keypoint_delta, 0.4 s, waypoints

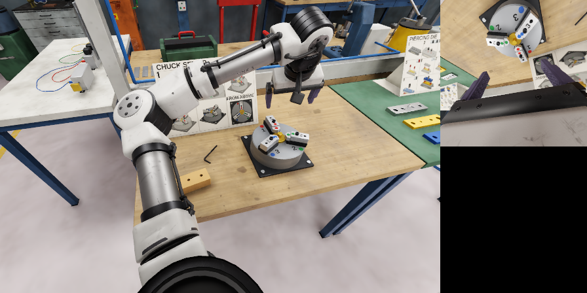R 205 316 493, 15 92 37, -99 16 3, 110. Base. Head -14 46. Camera 578, 0 72 70, 100 0 0

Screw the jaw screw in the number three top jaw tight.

done
